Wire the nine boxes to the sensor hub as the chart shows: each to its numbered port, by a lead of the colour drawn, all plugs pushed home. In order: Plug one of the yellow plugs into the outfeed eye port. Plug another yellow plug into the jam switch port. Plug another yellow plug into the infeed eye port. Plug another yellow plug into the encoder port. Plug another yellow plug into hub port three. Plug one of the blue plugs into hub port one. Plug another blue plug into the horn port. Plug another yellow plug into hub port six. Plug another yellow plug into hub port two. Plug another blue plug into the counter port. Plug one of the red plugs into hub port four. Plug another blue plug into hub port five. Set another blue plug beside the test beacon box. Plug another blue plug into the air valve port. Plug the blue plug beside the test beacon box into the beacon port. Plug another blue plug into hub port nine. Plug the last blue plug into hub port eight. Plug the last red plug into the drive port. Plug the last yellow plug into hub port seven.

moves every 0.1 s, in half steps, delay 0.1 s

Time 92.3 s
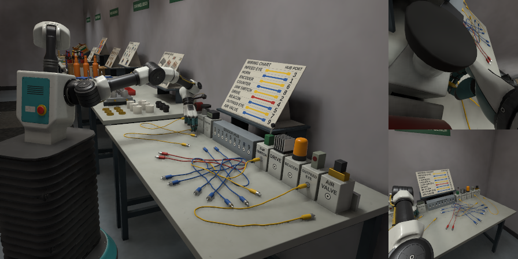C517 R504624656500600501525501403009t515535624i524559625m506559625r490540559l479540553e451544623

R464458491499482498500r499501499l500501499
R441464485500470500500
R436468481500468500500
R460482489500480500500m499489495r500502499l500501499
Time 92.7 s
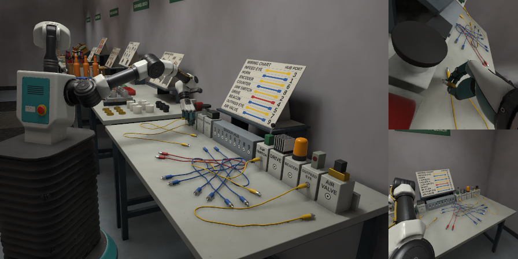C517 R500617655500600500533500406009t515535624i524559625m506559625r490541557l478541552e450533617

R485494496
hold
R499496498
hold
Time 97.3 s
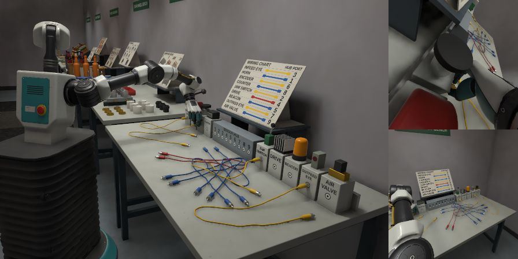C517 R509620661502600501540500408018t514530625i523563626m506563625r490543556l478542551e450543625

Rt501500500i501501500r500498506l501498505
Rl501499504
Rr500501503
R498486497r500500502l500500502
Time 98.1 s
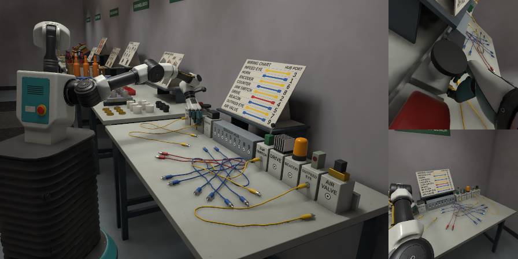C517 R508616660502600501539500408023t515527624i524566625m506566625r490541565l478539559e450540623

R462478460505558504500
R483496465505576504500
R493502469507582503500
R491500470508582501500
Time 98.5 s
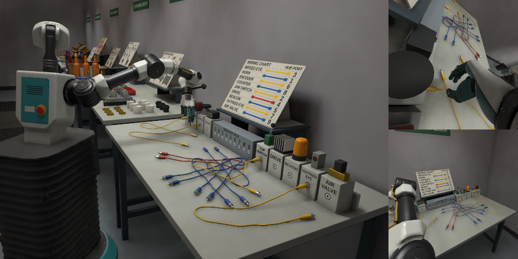C517 R500611653502600504504504400023t515527624i524566625m506566625r490540566l479539559e452536617

R490496468510580500500
R490496472507570500500
R492498481504550499500
R493498490502528499500
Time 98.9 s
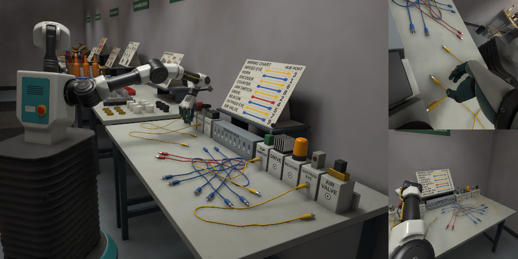C517 R499611648505600508451509413023t515527624i524566625m506566625r490540566l479539559e456541611

hold
hold
R498496497
hold
hold
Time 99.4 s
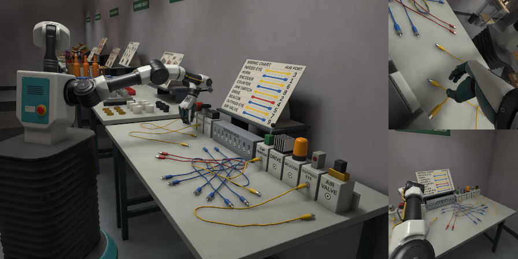C517 R499612647506599508440510420023t515527624i524566625m506566625r490540566l479539559e457542610

hold
R506522491
R517548483
R523568477
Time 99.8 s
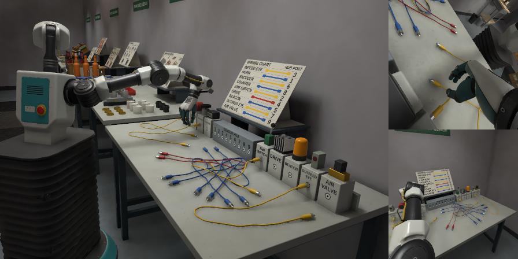C517 R500615646506599508441510420023t515527624i524566625m506566625r490540566l479539559e457543610

R522570480
R512554486
R503528493
R495508496500498500500
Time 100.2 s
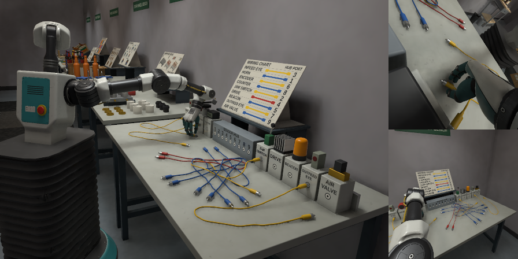C517 R505628643506600508441510420023t515527624i524566625m506566625r490540566l479539559e459552612

R490498492498496501500
R488496486495492503500
R487496485493488505500
R485498481492488506500
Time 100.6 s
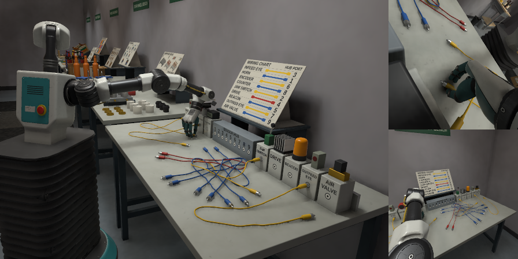C517 R503629641504600506444507418023t515527624i524566625m506566625r490540566l479539559e459552612

R483498483492488506500
R487496485493490505500
R490496490495494503500
R494500495
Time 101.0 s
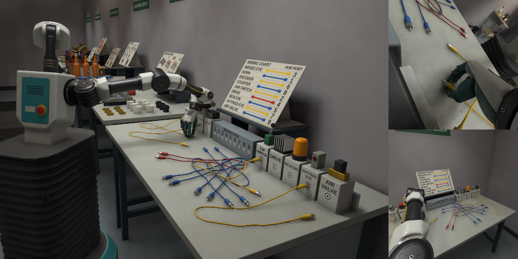C517 R501629638500600501450501413023t515527624i524566625m506566625r490540566l479539559e459551611

R495502496
R496500498
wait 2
Rt500504500i500496500m500495500
hold
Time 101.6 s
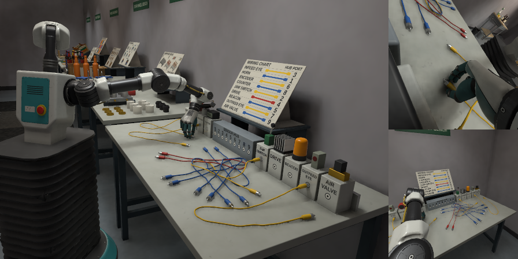C517 R501629638500600500451500413023t515528624i524566625m506566625r490540566l479539559e459551612

Rt500505500i500496500m500495500
Rt500505500i500496500m500495500
Rt500505500i500496500m500495500
Rt500506500i500495500m500495500
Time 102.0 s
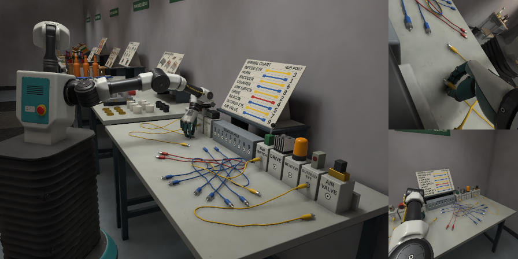C517 R501629638500600501451501413015t515530625i524561625m506560625r490540566l479539559e459551612

Rt500502499i499500500m500495500
Rt500507498i499498499m500498499
Rt501515495i499494498m499496497r500501498l500500498
Rt502523493i499490497m499493496r500500497
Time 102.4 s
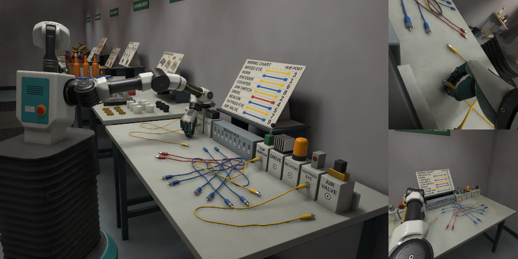C517 R501629638500600501451501413012t515530625i524560625m507556626r490540566l479539559e459551612

R497498495t502524492i498490497m499490495r500500497l501500497
R497492495i498490496r500500497
R496478498r500500497l501501498
R496460498r500500497l501501498
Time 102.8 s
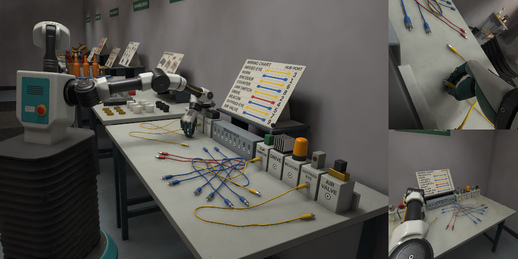C517 R501629638500600500451500413009t515533624i524559625m506556625r490540562l479539556e459551612

R496450498r500500497l500500498
R495448496l500500498
R496456498500494500500r500501497l500500498
R496466498500486500500
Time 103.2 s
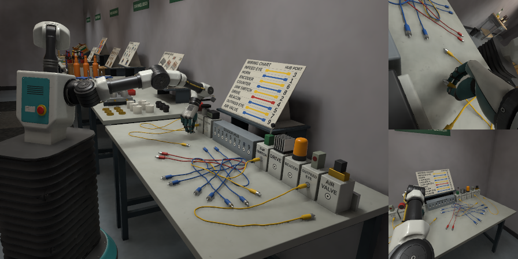C517 R501621638500600501450500413009t515533624i524558625m506556625r490540559l479540554e459547610

R497478495500470500500l500501498
R494484492500450500500
R495488489499436498500r499501499
R496490491499430498500
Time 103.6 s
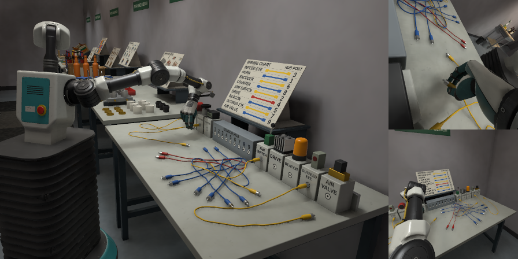C517 R501617637500600501464500407009t515533624i524558625m506556625r490541557l479541552e458541607

R496490491500430500500
R496490491500432500500t503522492r500502499l500501500
R495490489500432500500
R496492491500432500500
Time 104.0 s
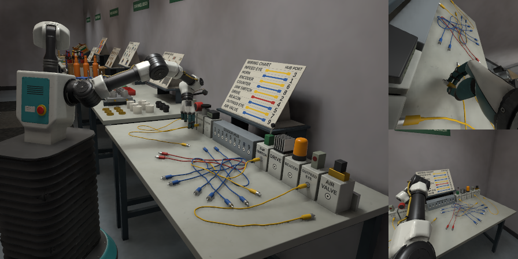C517 R501615636499600500512500401009t515533624i524558625m506556625r490542556l478541551e458534599

R496492491500440500500
R497492495499458498500
R496494498499478498500
hold
